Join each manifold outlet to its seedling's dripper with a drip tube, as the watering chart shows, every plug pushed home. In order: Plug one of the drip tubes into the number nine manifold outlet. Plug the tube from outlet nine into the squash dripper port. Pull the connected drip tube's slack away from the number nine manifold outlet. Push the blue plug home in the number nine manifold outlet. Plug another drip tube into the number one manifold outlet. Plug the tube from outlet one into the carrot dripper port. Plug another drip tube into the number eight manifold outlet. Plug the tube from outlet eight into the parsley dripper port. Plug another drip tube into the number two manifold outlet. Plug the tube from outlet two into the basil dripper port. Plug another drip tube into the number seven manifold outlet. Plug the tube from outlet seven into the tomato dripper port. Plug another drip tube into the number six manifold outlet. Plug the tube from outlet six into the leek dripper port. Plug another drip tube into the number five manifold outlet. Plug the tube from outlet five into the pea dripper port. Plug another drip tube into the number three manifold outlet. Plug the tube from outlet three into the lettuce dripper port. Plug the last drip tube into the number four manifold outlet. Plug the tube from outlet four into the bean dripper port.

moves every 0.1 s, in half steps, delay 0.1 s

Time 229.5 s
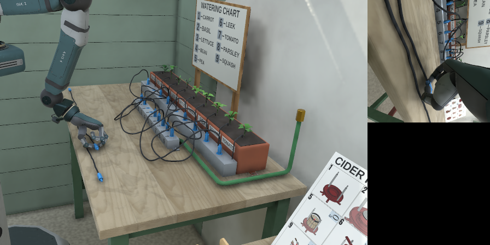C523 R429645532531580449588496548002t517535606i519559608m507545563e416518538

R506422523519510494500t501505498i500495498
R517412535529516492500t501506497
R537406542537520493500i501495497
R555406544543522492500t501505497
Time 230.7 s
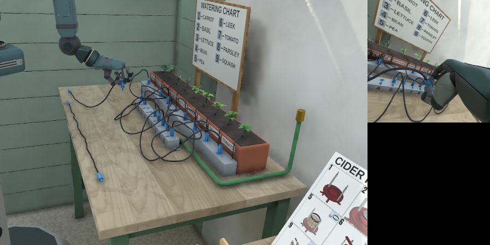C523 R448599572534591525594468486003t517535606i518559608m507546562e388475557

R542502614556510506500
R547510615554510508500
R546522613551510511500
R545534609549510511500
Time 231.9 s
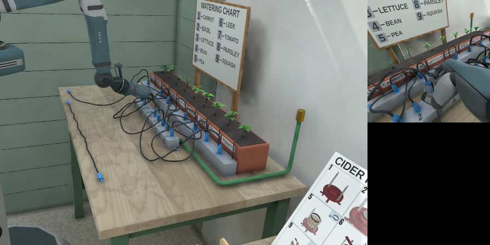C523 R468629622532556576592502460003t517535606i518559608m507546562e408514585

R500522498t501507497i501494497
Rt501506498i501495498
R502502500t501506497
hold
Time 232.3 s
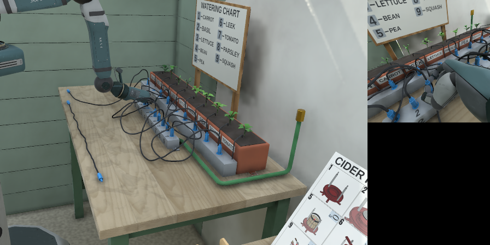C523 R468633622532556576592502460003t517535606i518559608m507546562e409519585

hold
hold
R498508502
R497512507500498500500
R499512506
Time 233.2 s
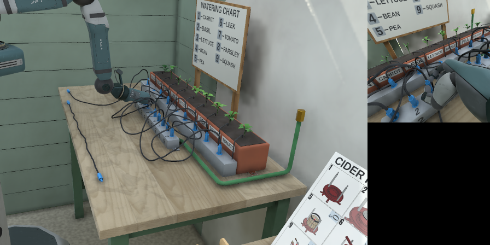C523 R468634622532556576592502460003t517535606i518559608m507546562e410521585

R508502480
R502502498
R494502513500498500500
R492500520500496500500
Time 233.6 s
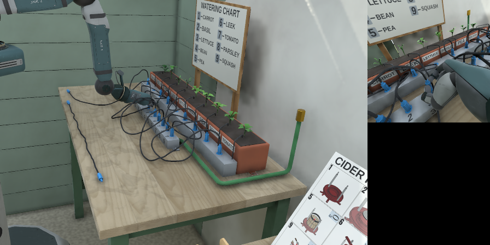C523 R470634619533556576591502458003t517535606i518559608m507546562e411521584

R491500518500496500500
R494502511
hold
R500502502
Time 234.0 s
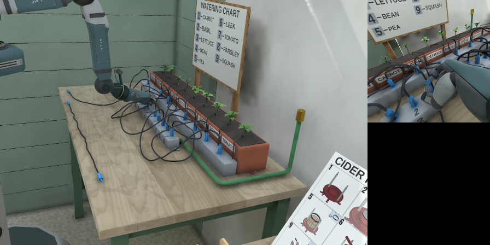C523 R468634622532556576592502460003t517535606i518559608m507546562e410521585

hold
hold
R500506500
R500508500
R500510500
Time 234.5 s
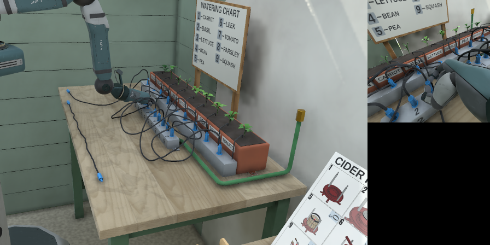C523 R468635623532556576592502461003t517535606i518559608m507546562e410521586

R498510500500498498500
R498508500497498496500
R498510498t501507497i501493497
Rt501508496i501492496
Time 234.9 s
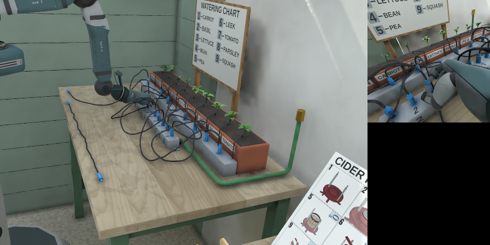C523 R468636623532557576592500461003t518535606i518559608m507546562e410523586

Rt501509495i501491495
Rt501511495i502490495
Rt501512494i502489494
Rt502515492i503486492m500499501
Rt503521487i505481487
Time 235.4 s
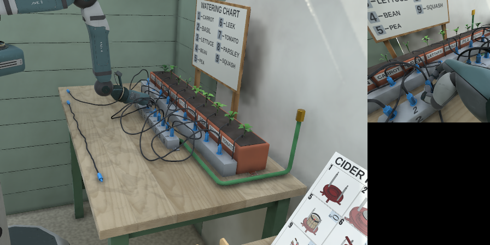C523 R468636623532557576592500461002t518535606i518559608m507546562e410523586

R498508500498500502500t503522486i505480486
R496512501
R494518499
R494522499
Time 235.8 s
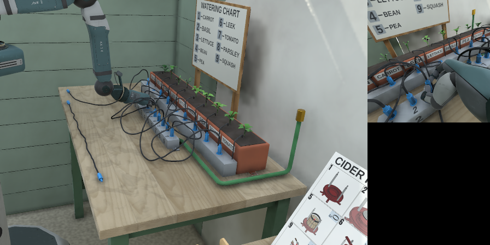C523 R468636623532557576592500461002t518535606i518560608m507545563e410523586

R492524500
R490528500
R490528500
R492524500
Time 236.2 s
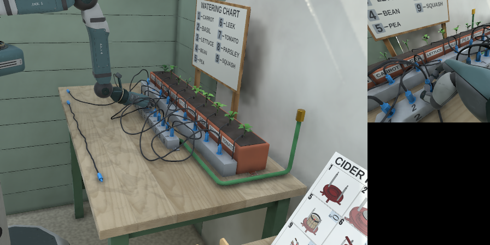C523 R468639622532557576592500462001t520536606i518560608m507545563e411526586

hold
hold
R492518500
R496510499t500518489i504481489m500500501
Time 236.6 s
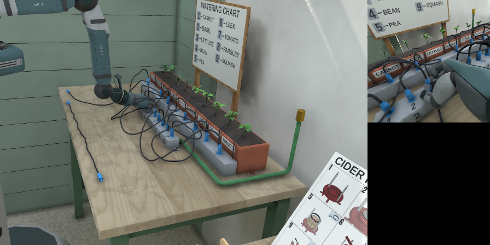C523 R468639623532557576592499462001t520536606i518560608m507545563e411526586

R500504500t499508496i502490495m500499505
R500502500t498497500i500501499m500498508
R500500500t497493501i499504500m500500507
R497486493t497492501i499505500m500500506
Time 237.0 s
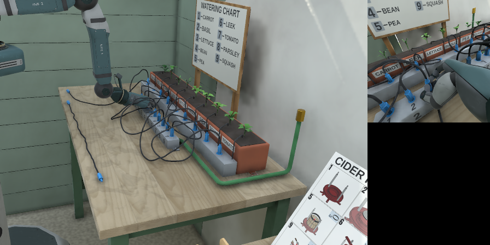C523 R468639622531558576592500462002t520535606i518560608m507543569e411525586

R493468483500502500500i499505500m500500502
R489448476500504500500t500498500m499500502
R489430476i500501500m499500502
R490406481500504500500t500501499i500499500
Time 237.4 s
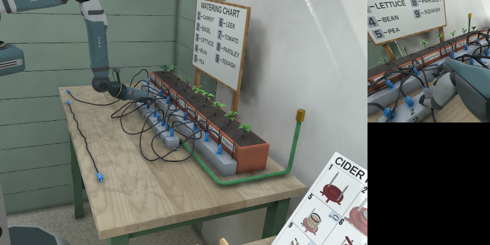C523 R466630618533558575591500460011t517528607i517566608m506543573e410518584

R491386487m500500501
R484378499500498500500
R470386514496494501500
R440424538493484503500
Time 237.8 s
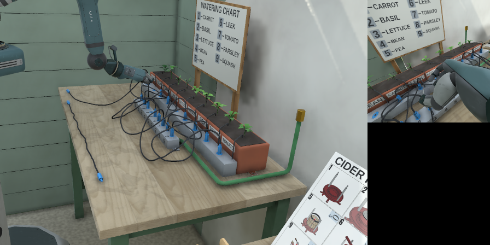C523 R463605616533558575591500459010t517529606i517565608m506543574e401496579

R409466558489476504500
R395496569485470505500
R392512572484468503500
R392520572484466503500
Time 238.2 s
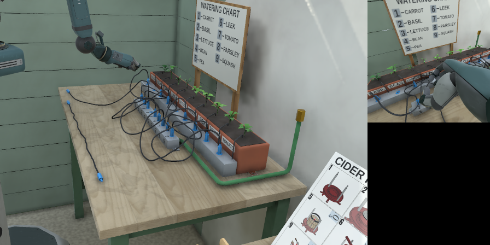C523 R444598628518566573597500476010t517529606i517565608m506543574e388482581

R390522574484464503500
R390522574484464501500
R388524574486462501500
R388524574486462501500
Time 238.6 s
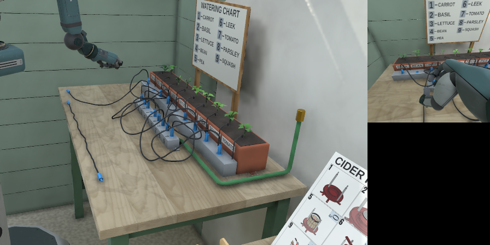C523 R420603642499574567600499502010t517529606i517565608m506543574e380481590

R388526574484460501500
R388530574484460499500
R388534572485460499500
R390540572487462498500
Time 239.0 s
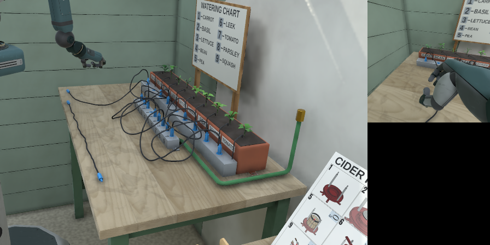C523 R397608656482582555595501530010t517529606i517565608m506543574e370481600

R392548572487462498500
R396562565489464498500
R405576559491468498500
R427590546494476499500
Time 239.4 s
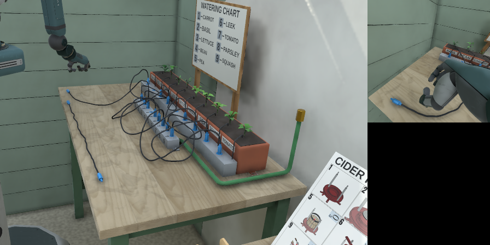C523 R375620669471586541584503554010t517529606i517565608m506543574e362488611

R449600532498486500500
R467592519500492500500
R478578512500494500500
R485558509
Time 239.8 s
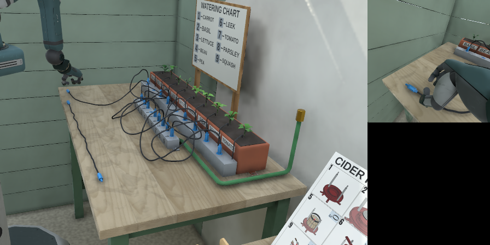C523 R366639675468588536578504562010t517529606i517565608m506543574e358505624

R491538504500498500500
R494520501
R498508500
hold
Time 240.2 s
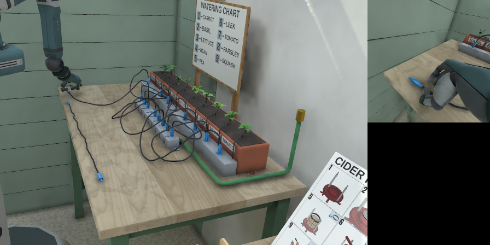C523 R364645676467588535577504563010t517529606i517565608m506543574e358513628

hold
R490506514502500502500
R479512528505500503500
R479524530505498503500
R484532523505498503500
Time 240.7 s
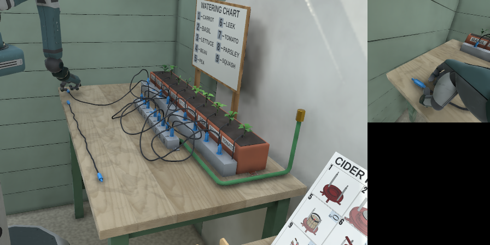C523 R362646679465586537577504564010t517529606i517565608m506543574e356515629

R490528514
R497518505
R498510500
hold
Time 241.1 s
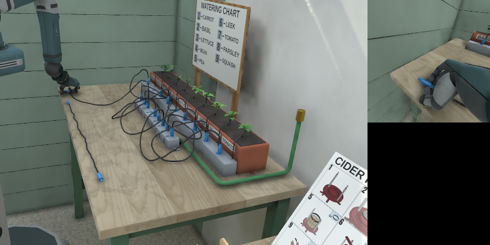C523 R359651683464585538577503564010t517529606i518564607m506543574e355520631

hold
Rt500503499i500498500m500500499
Rt501506498i501495499m500500497
Rt501508497i501493498
R498508498t501507498m500500497
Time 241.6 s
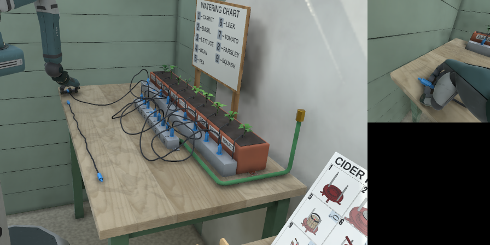C523 R359651683464585539577503564005t518533605i518562606m506543572e355521631

Rt501505499i501495499m500500497
Rt501505499m500500497
Ri501495499m500500497
Rt500506498i500494499m500500497
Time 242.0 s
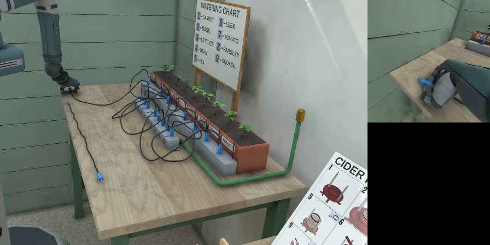C523 R359651683464585539577503564001t518535605i519560606m506543568e355521631

Rm500500497
Ri500493498m500500497
Rt501506498i501493498
Rm500501498
hold
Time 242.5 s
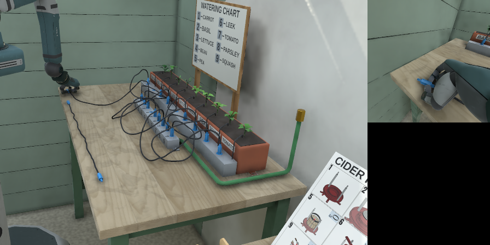C523 R359651683464585539577503564001t518536605i518560606m506543564e355521631

hold
hold
R500496498t502509496i502491496m500501499
R501480496498500500500t501510495i502490495
R505458493500500498500t501509496i502491495
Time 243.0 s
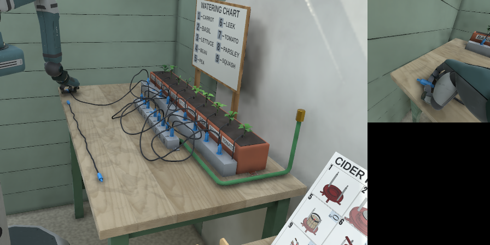C523 R359650683464585538577503564001t518536605i519559607m506545563e355520631

R510438490501496494500t501505498i501494497
R522418486499490484500t501504499i501495498
R531402482499482474500
R539390478497476464500
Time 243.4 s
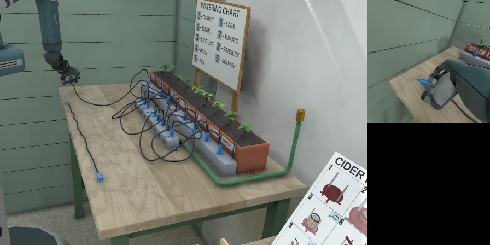C523 R363635680470588536573497568002t518536605i519559607m506545563e356507626

R544384475496472456500t501506497i501493496
R552388472495470452500t501508497i501492496
R559394468493474451500t501509496i501491495
R574410461491478453500t501510495i501490494
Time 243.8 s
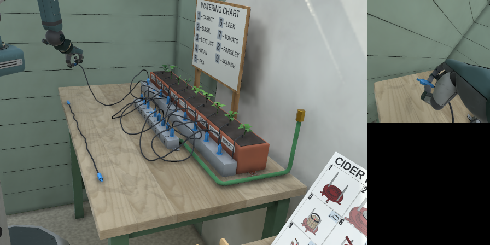C523 R375610674494595530553478582001t518536605i519559607m506545563e357486611

R589428452489484455500t502511495i502489494
R600446448490490457500
R605460443488496460500
R613470442487500462500
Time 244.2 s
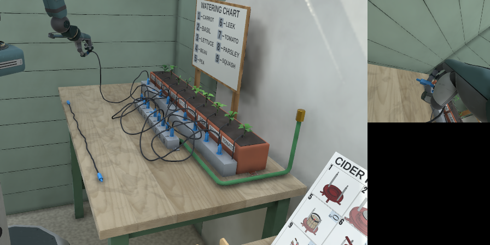C523 R395595664523594523535470588001t518536606i520559608m506545563e359473596

R615478439485502464500
R617486439484504468500
R618492437484506470500
R620498436484506470500
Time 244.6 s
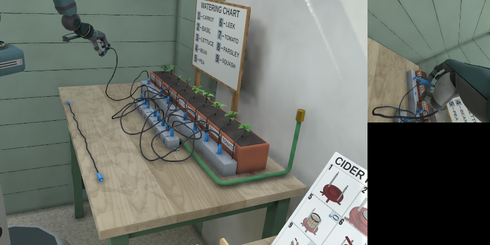C523 R419590651546588512529472591001t518536606i521559608m506545563e364471588

R620502436483508473500
R620504436481508475500
R620508436481508475500
R620510436481506475500
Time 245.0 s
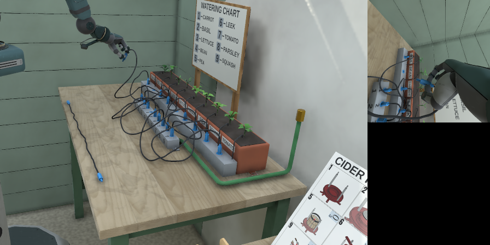C523 R445589637563578499529478593001t518536606i521559608m506545563e374474584

R618514437479506477500
R618520435478506480500
R618524435478506480500
R618532437478504480500
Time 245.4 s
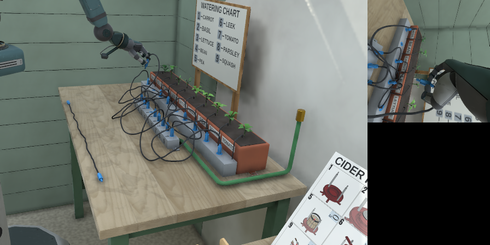C523 R470591623574565484530489595001t518536606i521559608m506545563e385480581

R615542439478504480500
R606560445479504484500
R593578452481504487500
R563598468488502490500i500488493
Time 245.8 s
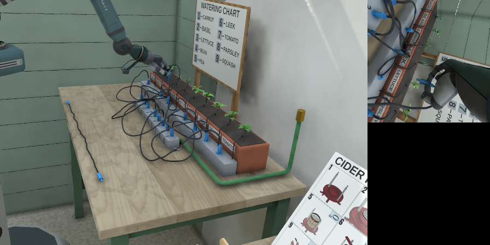C523 R494601610581552473532501595001t518536606i521559608m506545563e399493579

R532608484
R513600493500502498500
R506584497
R502562500
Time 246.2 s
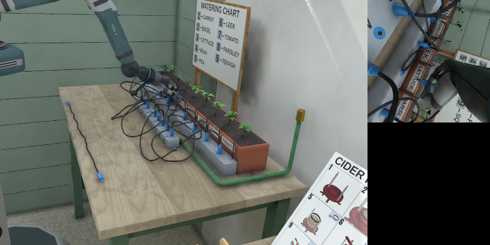C523 R501621606582548469533504594001t518536606i518559607m506545563e410513579

R500542500t502509496i502490494
R498524502t502505498i501493496
Rt502504499i501495497
hold
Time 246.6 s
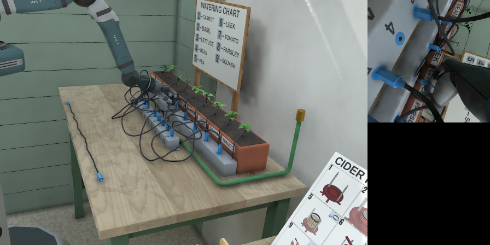C523 R501628606582548469533503594001t518536606i518559607m506545563e412521580

R500502500
hold
hold
R500506498
R498508498
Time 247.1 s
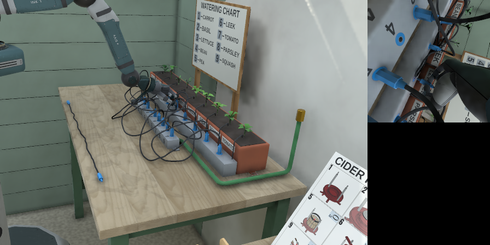C523 R501628606582548469533503594002t519535606i518559607m506545563e412521580

R494506501
R489504506500498500500
R485502509
R487502509500498500500
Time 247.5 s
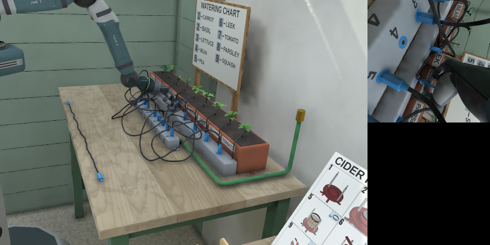C523 R500629607582548470533503594002t519535606i518559607m506545563e412521580

R500502500500500500500
R511502492500502500500
R515502491
R511500494500502500500
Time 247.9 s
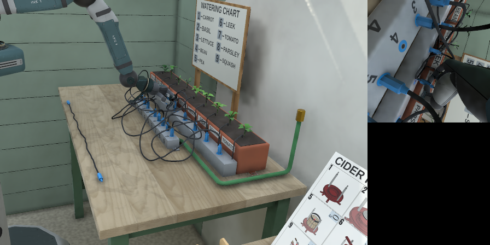C523 R500629606582548470533503594002t519535606i518559607m506545563e412522580

R506500497
hold
hold
R500504500
R500508500
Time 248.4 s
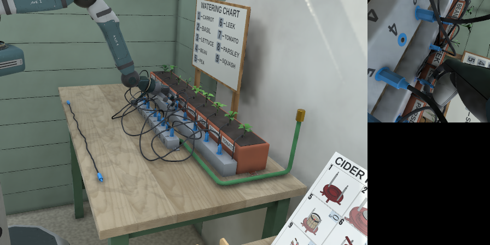C523 R501629606582548469533503594002t519535606i518559607m506545563e412522580

R500510500
R500510502496498501500t500505498
R500510502494496501500
R500510502494496501500
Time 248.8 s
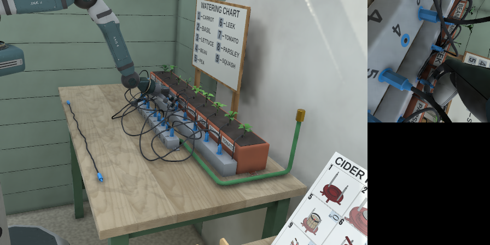C523 R501630606582548469533504594002t518535606i518559607m506545563e413523580

R500510502494498501500i501494497
R500510502496498501500t501506497i501493496
R500508500t501508496i502492495
Rt501509496i502491495
